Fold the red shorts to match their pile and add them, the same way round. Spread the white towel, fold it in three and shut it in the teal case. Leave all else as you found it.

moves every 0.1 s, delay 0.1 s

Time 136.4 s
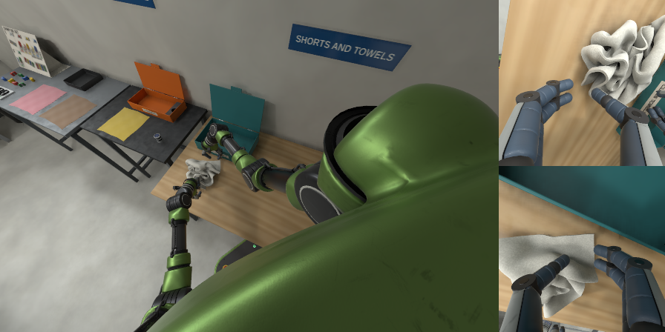C560 R446715389502600500600498508035t500473645i512526647m488525647e509640319 L430715337501595533507467594027t500523645i512479646m488479646e447657218 E465560

R501511497 L501506502
R501513498 L500508502
R501515497 L500510503
R500516497 L500511504
R500516497 L501512504
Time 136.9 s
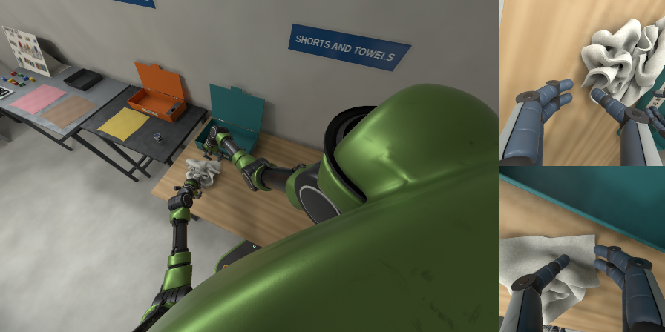C560 R446719388502600500600498507035t500473645i512526647m488525647e509640320 L430718337501595532506468594027t500523645i512479646m488479646e446657219 E465560

R500515498 L501512504
R501514499 L501512503
R501512499 L500512504
R501511499 L500512504
R500510499 L500512504
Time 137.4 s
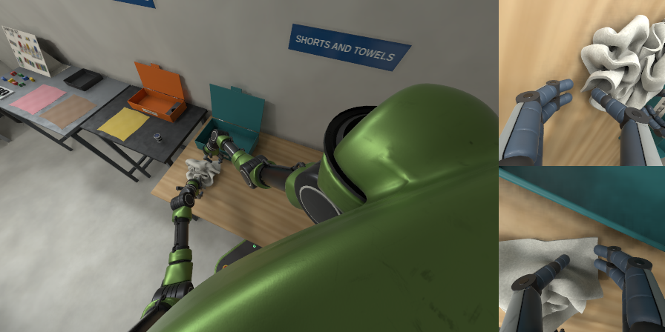C560 R446726388502600500600498507035t500473645i512526647m488525647e507638322 L430723339501595532506468594027t500523645i512479646m488479646e446657222 E465560

R500509498 L500511503
R500507498 L500510503
R500505499 L501509502
R501503499 L501506502
L501504501
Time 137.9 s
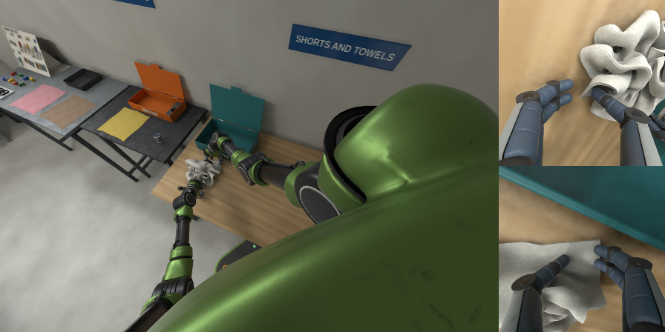C560 R446730387502600500600498507035t500473645i512526647m488525647e506636324 L430728341501595532506468594027t500523645i512479646m488479646e445656225 E465560

hold
hold
L500500499
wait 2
Rt500503499i500497499m500497499
R500500499t500512497i500491498m500491498
Rt500519494i500485496m500485496
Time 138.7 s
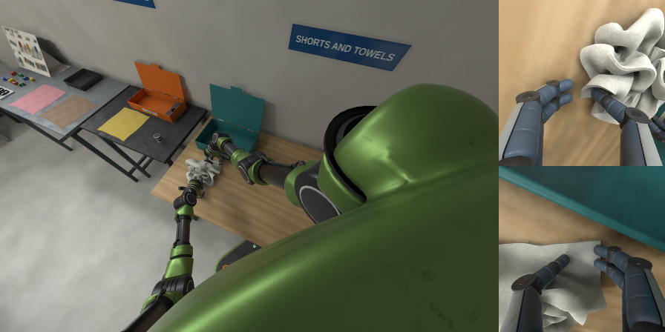C560 R446730388502600500600498507034t500474645i512525646m488525646e506635324 L430729342501595533506467594027t500523645i512479646m488479646e445656226 E465560

Rt500519493i500485496m500485496
Rt500515494i500487496m500487496 Lt500498500i500501500m500501500
Rt500505499i500494499m500494499 L500499500t500492497i500506498m500506498
Rt500499502i500498501m500499501 L500499501t500499500i500501500m500501500
R501499498t500497503i500501502m500501502 Lt500491497i500507498m500507498
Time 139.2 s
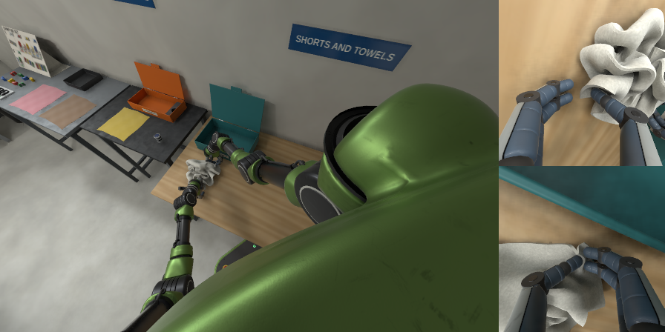C560 R446731388502600500600498507000t500492639i512510643m488510643e505635324 L430729342501595532506468594023t500520645i512480646m488480646e445656226 E465560

Rt500498502i500500501m500500501 L501499502t500500502i500501501m500501501
Rt500498502m500500501 Lt500498502i500503501m500503501
Rt500503499i500497499m500497499 L501499502t500499502i500502501m500502501
Rt500504499 Lt500499500i500501500m500501500
Rt500510496i500492497m500492497 L500499502t500490496i500508498m500508498
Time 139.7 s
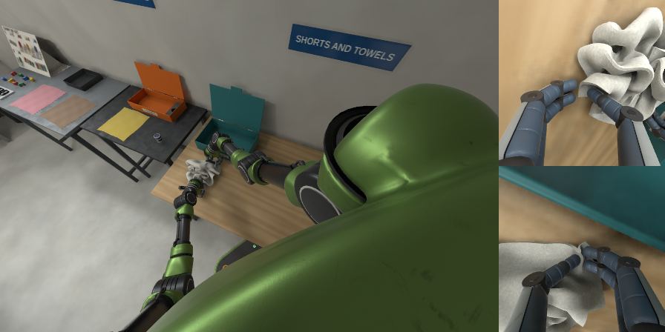C560 R446731388502600500600498507003t500490642i512510644m488510645e505635324 L430729343501595532506468594014t500516646i512485647m488484647e445656227 E465560

Rt500513494i500489496m500489496 L500499502t500498499i500501500m500501500
Rt500518490i500484493m500484493 L500499502t500491497i500507498m500507498
Rt500520488i500483492m500483492 L501499502t500483492i500513494m500513494
Rt500519489 Lt500475485i500520490m500520490
Ri500485493m500485493 L501499501t500480488i500517492m500517492
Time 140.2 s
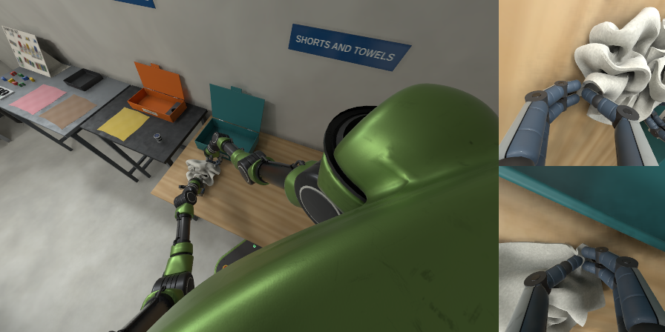C560 R446731387502600500600498507000t500493642i512508644m488507644e505635324 L430729344501595533506468594000t500505642i512493644m488492644e445656228 E465560

Rt500518490 Lt500485491
Ri500486494m500486494
Rt500520489i500484493m500484493 Li500513494m500513494
Ri500483492m500484492 Lt500486492i500514493
Rt500521488m500483492 Lm500514493
hold
Lt500485491
Li500514493
hold
Lm500514493
hold
Li500515492
L500499499m500515492
hold
R500498499 L500499498
R500494498 L500498496
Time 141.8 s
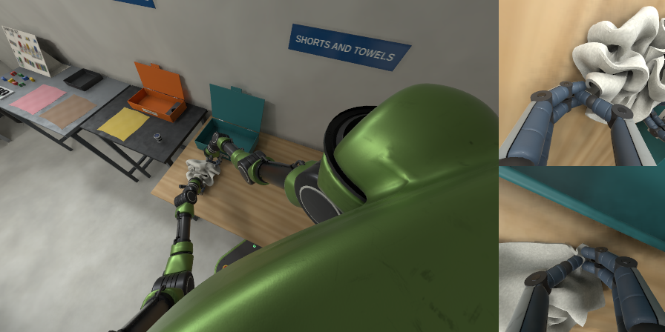C560 R446731388502600500600498507000t500493642i512507644m488506644e505635324 L430729344501595532506468594000t500498639i512498643m488498643e445655228 E465560

R501489497 L500497494
R502484495 L499496491t500491495i500509496m500509496
R504481495500501500500 L499494488t500505503i500498501m500498501
R507480494500502500500 L499492487t500514506i500491503m500491503
R510479493500503500500 L500491487t500514506i500490503m500490503
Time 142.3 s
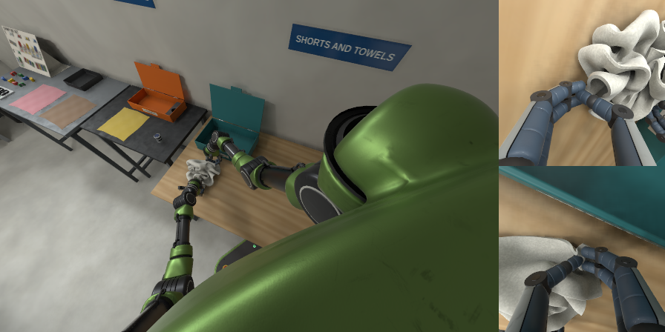C560 R447726387502600500600498507000t500493642i512507644m488506644e508639320 L430728341501595533506467594000t500501641i512496644m488496644e445656226 E465560

R515481492500504500500 L500489489t500514504i500490502m500490502
R520482491500506500500 L500488490
R525485490500507500500 L500486491t500506500i500494500m500494500
R529487488500507500500 L500484491i500496500
R531490487500507500500 L500483492t500505500i500495500m500495500
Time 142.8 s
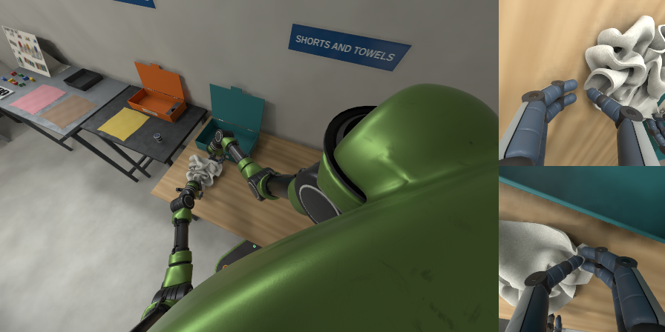C560 R454719384502600500600498500000t500493642i512507644m488506644e515646312 L430723337501595533506467594015t500517645i512484646m488484646e446657220 E465560

R532493487500507501500 L500482493t500504500i500496500m500496500
R532496487501507504500i500483492 L500481495t500505500i500496500m500496500
R533498487503507507500 L500482495t500504500i500496500m500496500
R534499487504507509500 L500484496
R535499486504507510500m500483491 L500486497
